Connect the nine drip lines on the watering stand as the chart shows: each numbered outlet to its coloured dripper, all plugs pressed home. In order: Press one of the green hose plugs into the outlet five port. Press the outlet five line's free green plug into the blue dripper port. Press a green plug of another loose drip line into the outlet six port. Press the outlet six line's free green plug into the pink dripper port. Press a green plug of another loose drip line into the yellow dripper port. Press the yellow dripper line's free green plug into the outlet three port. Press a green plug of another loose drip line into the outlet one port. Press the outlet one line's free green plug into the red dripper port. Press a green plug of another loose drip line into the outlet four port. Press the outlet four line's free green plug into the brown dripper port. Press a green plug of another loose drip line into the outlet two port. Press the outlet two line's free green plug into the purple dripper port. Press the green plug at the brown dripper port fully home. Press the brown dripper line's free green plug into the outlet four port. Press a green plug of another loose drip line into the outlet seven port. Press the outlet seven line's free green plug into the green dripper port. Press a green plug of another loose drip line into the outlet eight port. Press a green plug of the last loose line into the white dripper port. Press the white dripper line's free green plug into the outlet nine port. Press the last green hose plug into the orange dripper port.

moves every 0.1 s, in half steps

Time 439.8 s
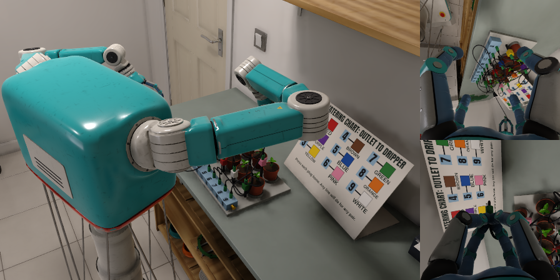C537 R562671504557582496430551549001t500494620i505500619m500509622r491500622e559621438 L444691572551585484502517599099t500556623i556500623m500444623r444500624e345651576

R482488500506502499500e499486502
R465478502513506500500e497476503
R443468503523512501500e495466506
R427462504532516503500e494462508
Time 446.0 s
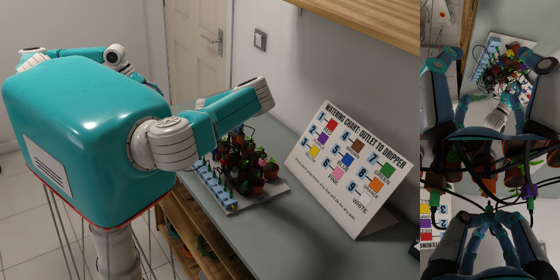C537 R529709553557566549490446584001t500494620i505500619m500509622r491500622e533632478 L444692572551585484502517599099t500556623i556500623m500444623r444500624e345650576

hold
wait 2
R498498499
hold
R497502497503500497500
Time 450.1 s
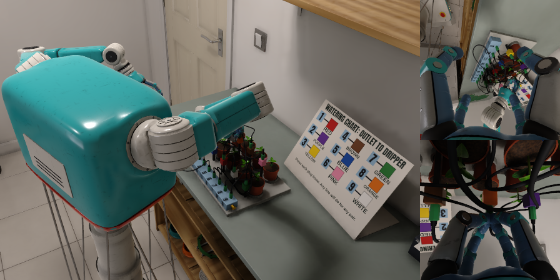C537 R529713553558564551489445583003t500493620i505500619m500509622r491500622e532635478 L443691572551585484502517599099t500556623i556500623m500444623r444500624e344649576

R478438479t500489503i513500505m500510502r491500502e510452498 L485480496
R469422469 L481478495
R468412466i505500502m500505502 L480476496
R473414460500500500500t500496500i505500500m500504500r495500500 L480474496
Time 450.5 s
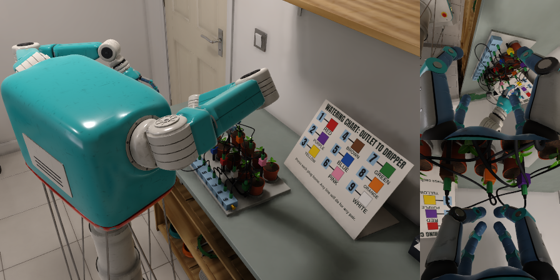C537 R524698547558563551489444582022t500483623i517500623m500518623r483500623e535624476 L440686572551585484502517599099t500556623i556500623m500444623r444500624e341645575

R479416454t500488500i512500500m500511500r488500500e518436478 L480470496
R481418448t500481500i520500500m500519500r481500500e515434476 L478470495
R487422440t500475500i526500500m500526500r475500500e518438468 L477470497
R498428433t500474500i528500500m500528500r472500500e523444459 L477470497
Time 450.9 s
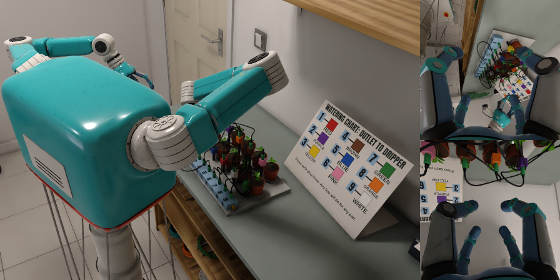C537 R520681537558563551488444582056t500465623i534500624m500533624r466500624e539610471 L435681571551585484502517599099t500556623i556500623m500444623r444500624e336639574

R507438425t500473500i529500500m500529500r471500500e528448450 L478472498
R512444419t500473499i529500499m500529499r471500499 L480472496
R519454417t500480499i522500499m500522499r478500499 L480474496
R525460417 L481476498
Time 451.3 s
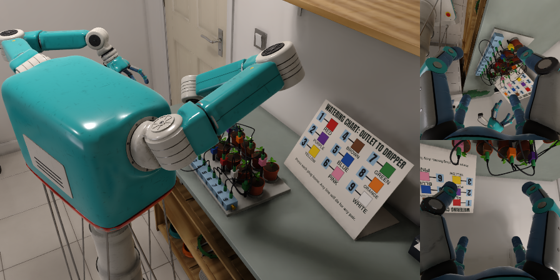C537 R523669520558563551489444582123t500432623i568500624m500567624r433500624e546600458 L431675571551585484502517599099t500556623i556500623m500444623r444500624e332633572

R527470421t500495500 L484480497
R525476432e521476437 L488484495
R517484452 L491488498
R509492471500498500500e489460478 L494492501
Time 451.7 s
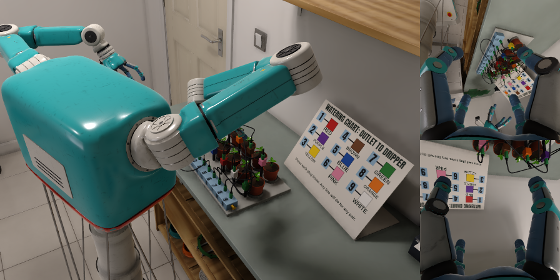C537 R528664506558563551489444582127t500427623i573500623m500573623r427500623e551595445 L429672570551585484502517599099t500556623i556500623m500444623r444500624e330628570

R507496479e452410502 L497494500
R506494487498502499500e450414508 L497496500
R502494491e475464505
R501498496e496496502
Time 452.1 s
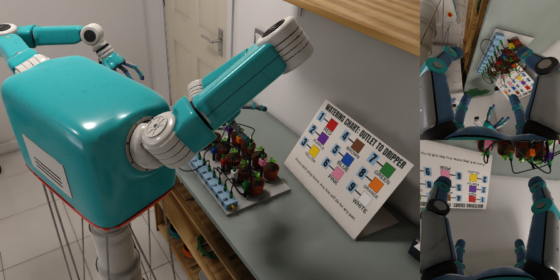C537 R529663503559563551488444582127t500427623i573500623m500573623r427500623e543581445 L428672570551585484502517599099t500556623i556500623m500444623r444500624e329628570

Re500498500
hold
hold
hold
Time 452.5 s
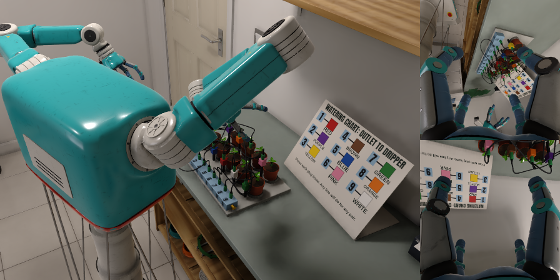C537 R529663503559563551489445582127t500427623i573500623m500573623r427500623e543581445 L428672570551585484502517599099t500556623i556500623m500444623r444500624e329628570

hold
hold
hold
hold
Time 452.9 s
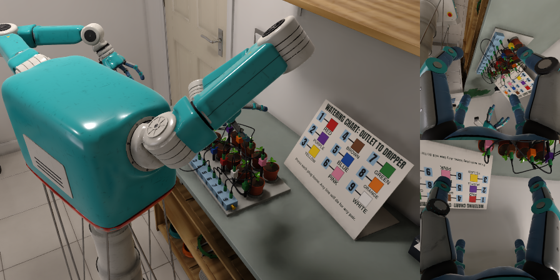C537 R529663503559563551489445582127t500427623i573500623m500573623r427500623e543581445 L428672570551585484502517599099t500556623i556500623m500444623r444500624e329628570

hold
hold
hold
hold
